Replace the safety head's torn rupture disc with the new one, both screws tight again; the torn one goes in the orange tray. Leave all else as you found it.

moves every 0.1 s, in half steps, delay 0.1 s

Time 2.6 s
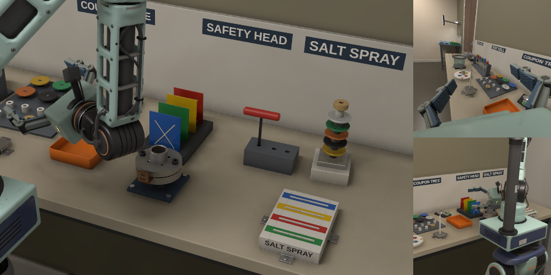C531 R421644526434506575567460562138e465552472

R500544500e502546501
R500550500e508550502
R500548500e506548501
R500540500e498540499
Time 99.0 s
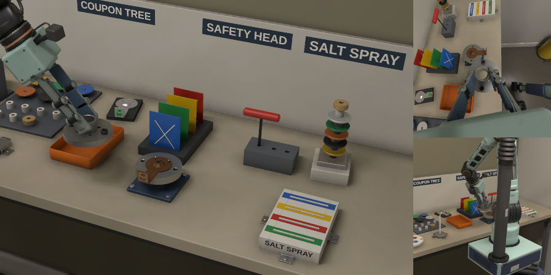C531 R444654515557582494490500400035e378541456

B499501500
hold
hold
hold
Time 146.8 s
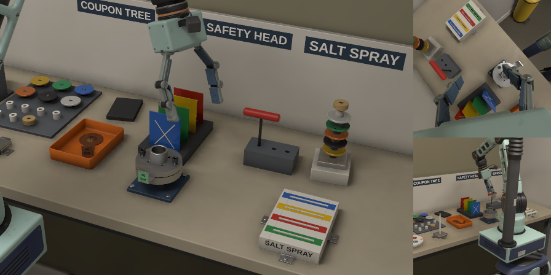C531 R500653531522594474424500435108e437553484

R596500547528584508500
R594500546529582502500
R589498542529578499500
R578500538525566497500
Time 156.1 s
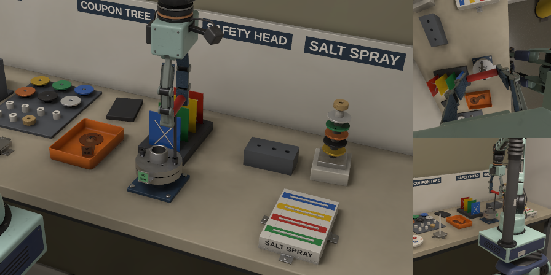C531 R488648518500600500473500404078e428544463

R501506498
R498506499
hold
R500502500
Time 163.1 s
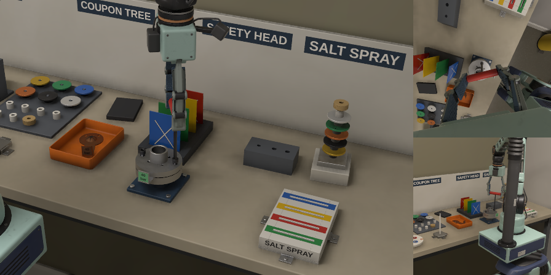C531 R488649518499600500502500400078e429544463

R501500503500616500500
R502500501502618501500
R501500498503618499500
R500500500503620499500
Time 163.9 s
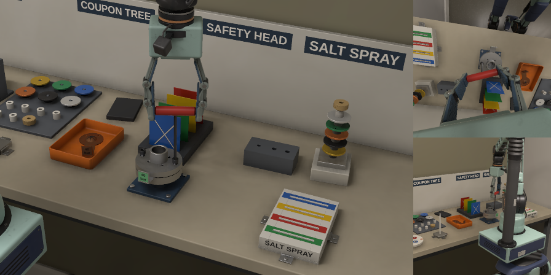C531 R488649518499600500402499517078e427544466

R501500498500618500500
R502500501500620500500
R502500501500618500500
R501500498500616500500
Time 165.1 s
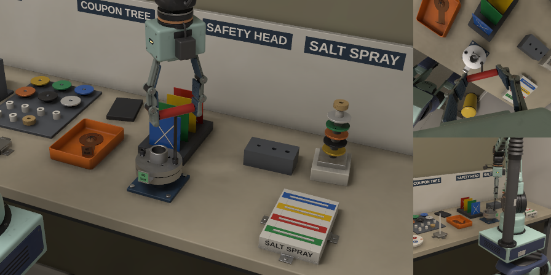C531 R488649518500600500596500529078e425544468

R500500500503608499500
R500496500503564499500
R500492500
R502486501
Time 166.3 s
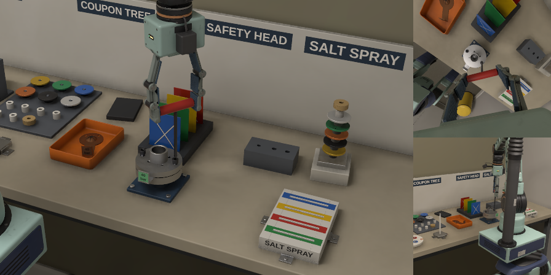C531 R488647518501600500576499565078e424543467

R500500500498386499500
R500500500498382499500
R500500500498382499500
R500500500498386499500
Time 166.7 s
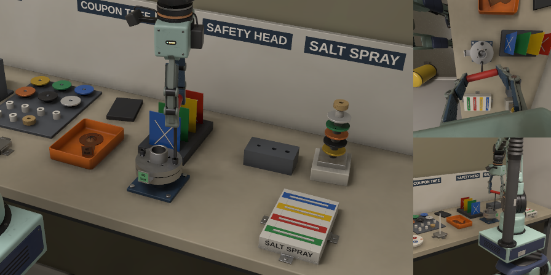C531 R488647518501600501497499600078e425543466

R500500500500384500500
R502500501500382500500
R502500501498382499500
R500500500498382499500
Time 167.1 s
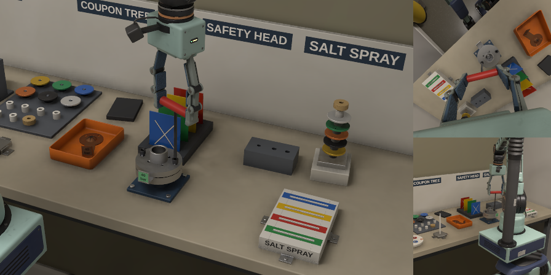C531 R488647518500600501415499553078e426544466

R499500502500382500500
R500500500501382498500
R500498500501382498500
R500498500498382499500
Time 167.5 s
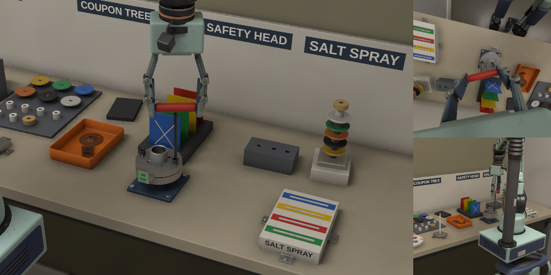C531 R488647518500600501405500468078e427544465

R500500500498382499500e510502492
R500500500500382500500
R498500499500384500500
R499500502501386498500
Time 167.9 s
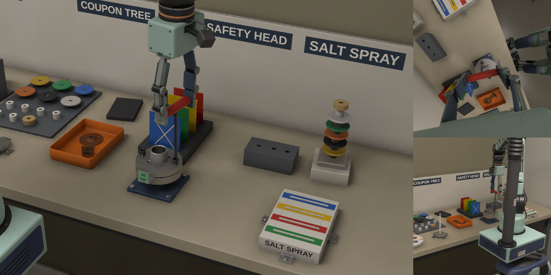C531 R488647518499600500465500406078e428544463

R500500500499390497500
R501500498500432500500
R500502500
R500504500500496500500
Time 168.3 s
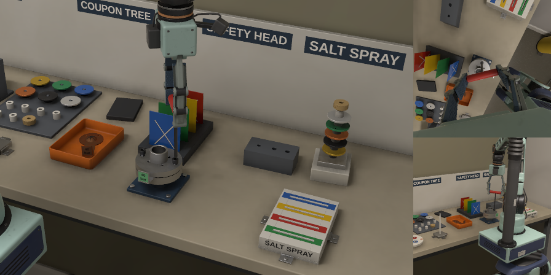C531 R488647518500600500526500403078e429544463

R497506501
R499508502
R500510500
hold
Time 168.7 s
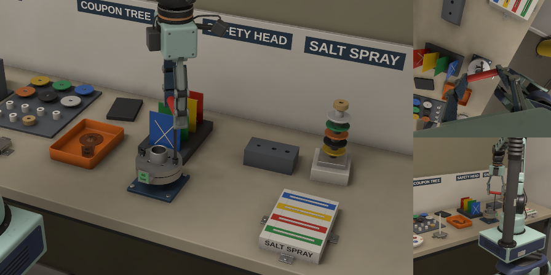C531 R488649518500600499528499404078e429544463

R500502500
hold
hold
R500500500500550500500
R500500500502598501500
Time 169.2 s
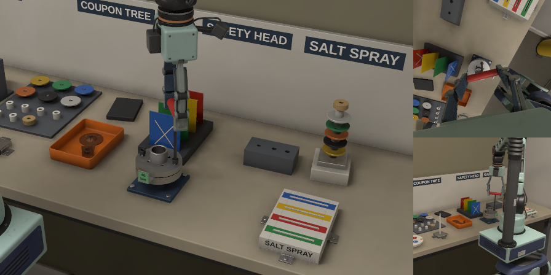C531 R488649518500600499524499403078e429544464

R502500501502616501500
R502500501502618501500
R502500501500616500500
R502500501500616500500
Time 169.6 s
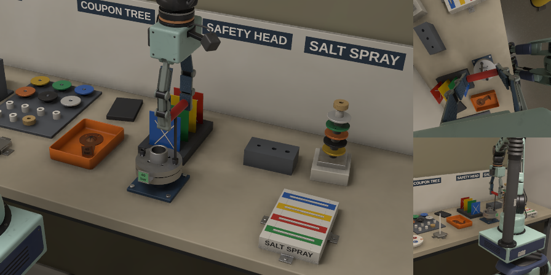C531 R488650518499600500440499420078e429544465

R502500501502616501500
R500500500503618499500
R500500500501618498500
R502500501500616500500
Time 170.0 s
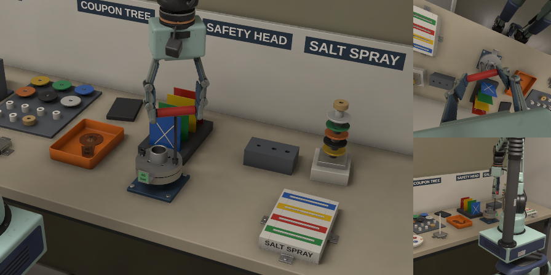C531 R488650518499600501400499496078e427544466

R503500499502618501500
R503500499502618501500
R500500500501618498500
R500500500500618500500
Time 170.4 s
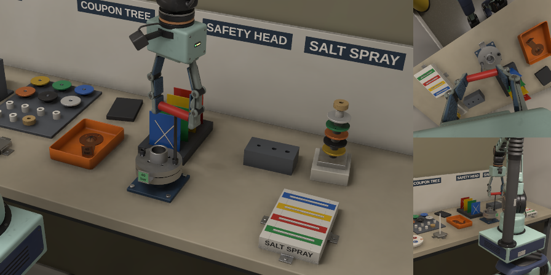C531 R488650518499600501426499567078e427544466

R500500500500618500500
R501500498502618501500
R500500500500616500500
R500500500500618500500
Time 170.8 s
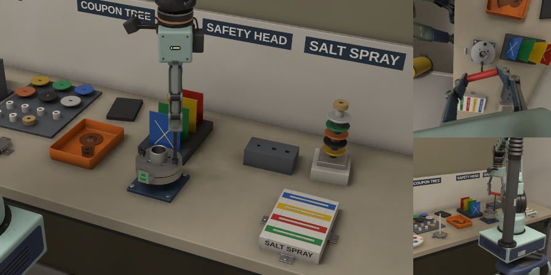C531 R488650518500600501505499600078e425544467

R500500500500618500500
R500500500502616501500
R500500500502616501500
R500500500500618500500
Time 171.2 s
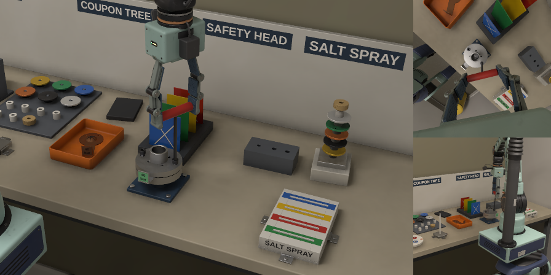C531 R488650518500600500581500558078e424544469

R500500500500618500500e500500500
R500498500501608498500
R500496500503564499500
R502492501
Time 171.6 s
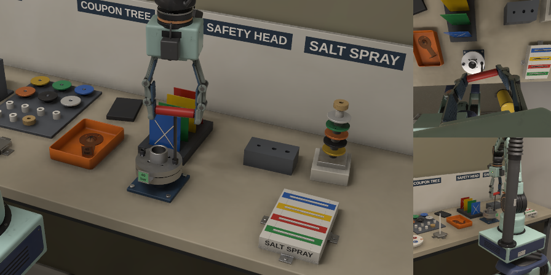C531 R488650518500600499597500476078e424544469

R502486501500498500500
R500488500500490500500
R498494499498450499500
R500498500498408499500
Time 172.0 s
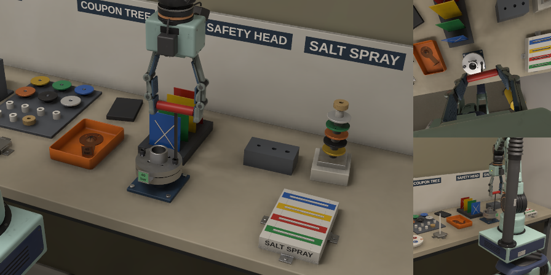C531 R488648518500600500597500476078e423544468

R500500500498388499500
R500500500500384500500
R500500500500384500500
R500500500500384500500
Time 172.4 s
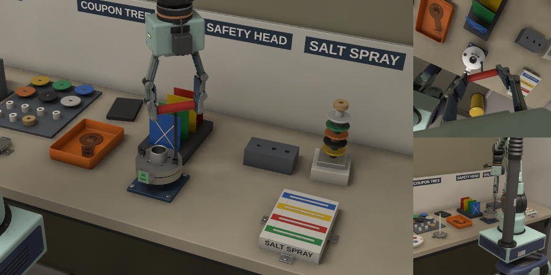C531 R488647518501600500582499557078e424544467

R500500500498386499500
R500500500498382499500
R500500500500382500500
R500500500500386500500
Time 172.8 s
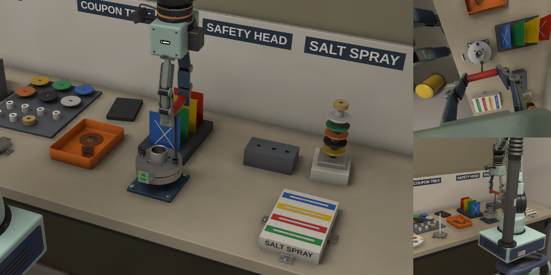C531 R488647518501600500519499598078e424544467

R500500500498384499500
R500500500498384499500
R500500500498382499500
R500500500500384500500
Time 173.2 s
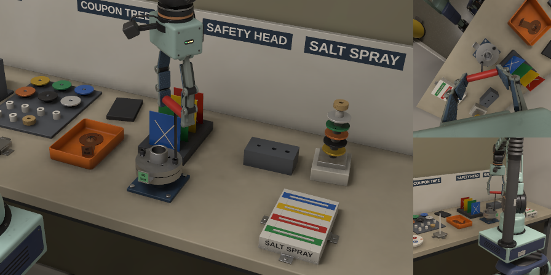C531 R488648518500600501436500577078e425544466

R500500500500384500500
R500500500500384500500
R500498500499384497500
R500498500499384497500
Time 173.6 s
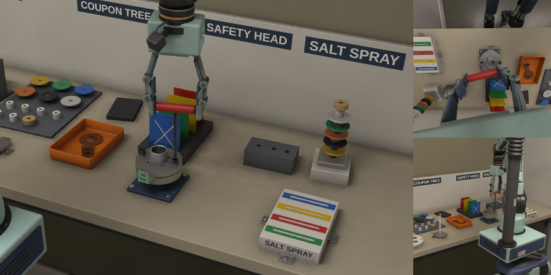C531 R488648518499600501400499500078e427544465

R500500500500384500500
R500500500500382500500
R500500500498384499500
R499498502499382497500
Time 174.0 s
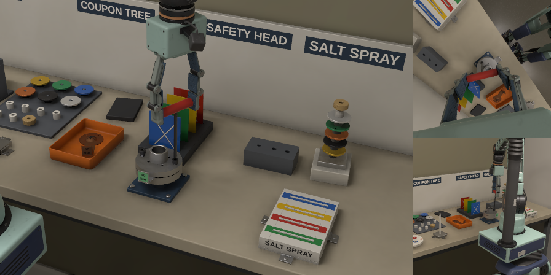C531 R488648518499600500436500423078e427544465

R500500500500384500500
R500500500500392500500
R500500500500432500500
R500502500500478500500
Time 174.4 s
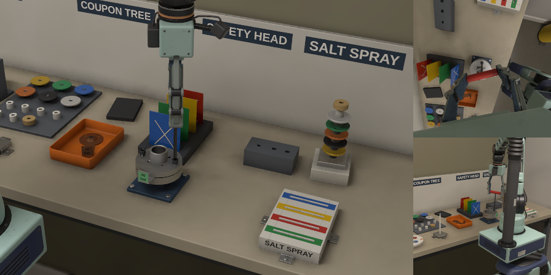C531 R488648518500600500524500403078e428544464

R500504500
R500506500
R500508500
R500510500
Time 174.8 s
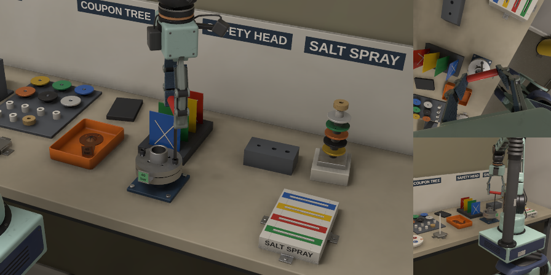C531 R488648518499600500527500404078e428544464

hold
R500502500
hold
R500500500501498498500
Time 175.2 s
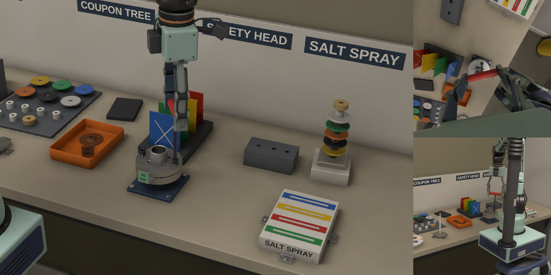C531 R488650518499600499527500404078e429544464

hold
R500500500500500500500
hold
R500500500500508500500
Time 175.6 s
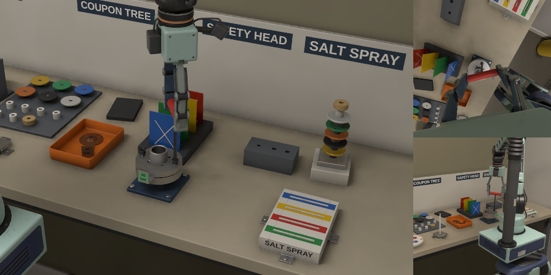C531 R488650518500600499528500404078e429544464

R500500500500550500500
R500500500500594500500
R500500500502612501500
R500500500502616501500
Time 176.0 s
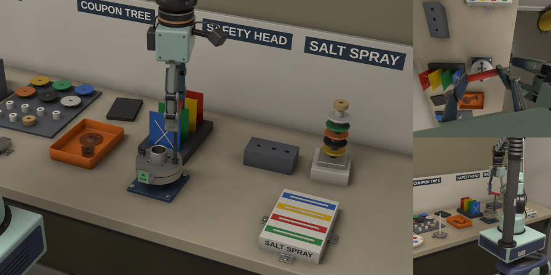C531 R488650518500600499481499402078e428544465

R502500501500616500500
R502500501500616500500
R502500501502618501500e501500498
R502500501503618499500
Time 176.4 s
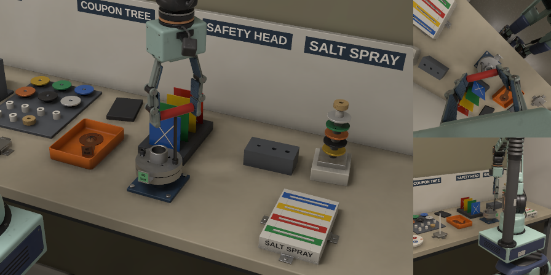C531 R488650518499600500407499463078e428544466

R502500501503618499500
R502500501500616500500
R502500501500618500500
R501500498501618498500
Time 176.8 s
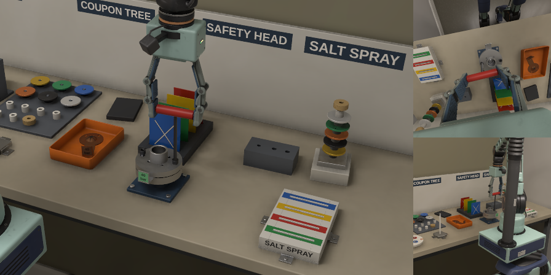C531 R488650518499600500408499539078e427544466

R501500498501616498500
R501500498503620499500
R503500499500618500500
R500500500500618500500
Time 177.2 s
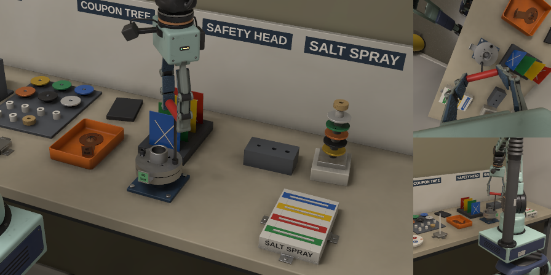C531 R488650518500600501473499596078e426544467

R500500500500616500500
R500500500500618500500
R500500500502616501500
R500500500502616501500
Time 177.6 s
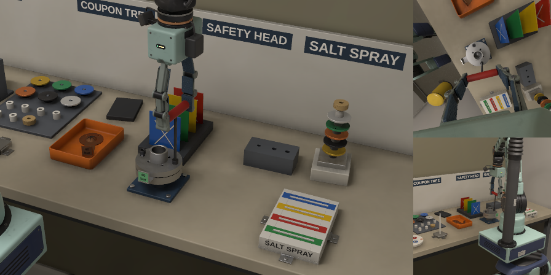C531 R488650518500600500558500582078e425544468

R500500500501616498500
R499500502500618500500
R500500500502620501500
R502498501503608499500
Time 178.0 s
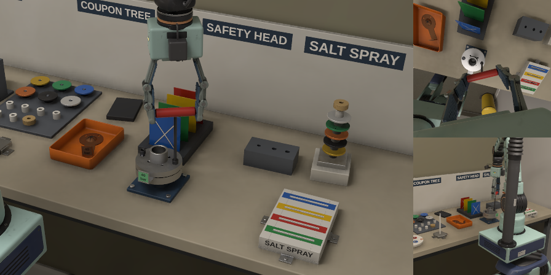C531 R488650518500600499600500507078e424544470

R500496500501564498500
R502492501501518498500
R502488501
R500488500501490498500
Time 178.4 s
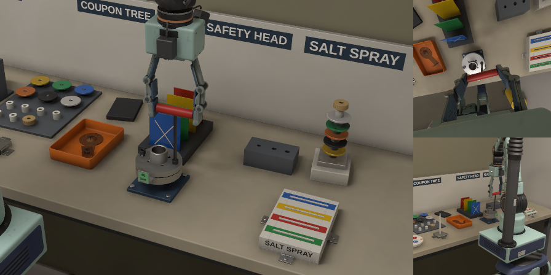C531 R488649518500600500595500469078e423544470

R498492499498452499500
R498498499498412499500
R500500500498392499500
R500500500499390502500
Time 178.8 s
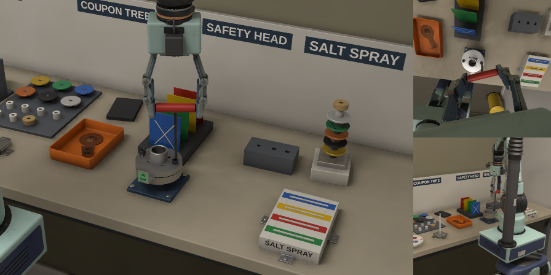C531 R488648518501600500599499514078e423544469

R500500500499388502500
R501500498498386499500
R500500500499388497500
R500500500500388500500
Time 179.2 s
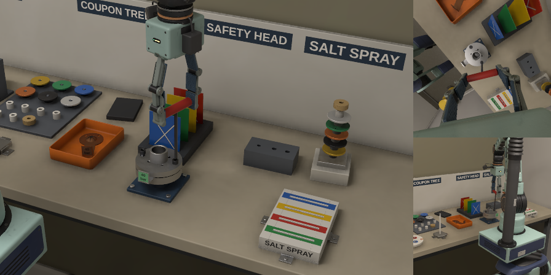C531 R488648518501600500546499589078e424544468

R500500500500388500500
R500500500500390500500
R500500500498388499500
R502500501498386499500
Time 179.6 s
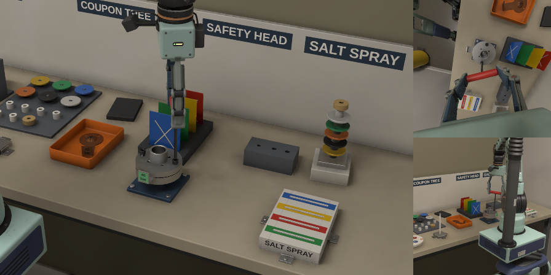C531 R488648518500600501464499593078e425544467

R499500502498386499500
R500500500500388500500
R500500500500388500500
R500500500500388500500
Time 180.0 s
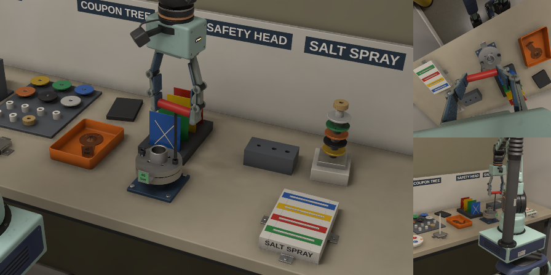C531 R488648518499600501410499544078e425544467

R500498500499388497500
R500498500499390497500
R500500500498388499500
R500500500500394500500
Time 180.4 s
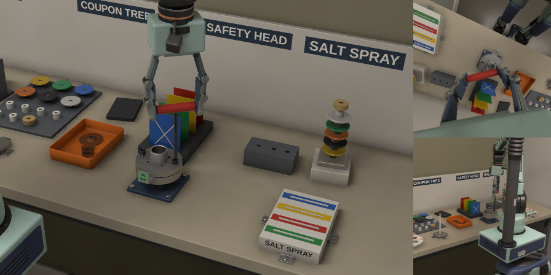C531 R488648518500600500413500451078e427544466

R500500500500436500500
R500502500500478500500
R500504500
R500506500500500500500e506500494
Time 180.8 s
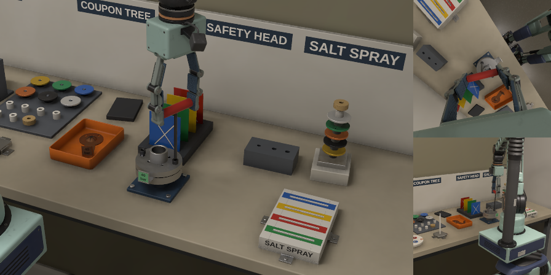C531 R488648518499600500430499428078e427544466

R500508500
R500510500
hold
hold
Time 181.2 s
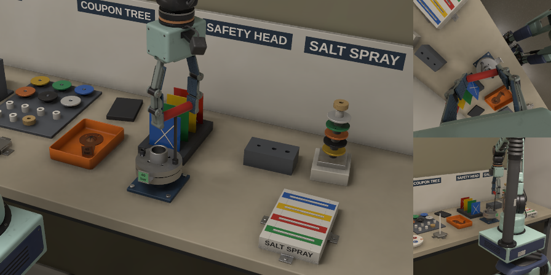C531 R488650518499600500430499428078e428544465

hold
R500500500503544499500
R500500500503590499500
R502500501500604500500
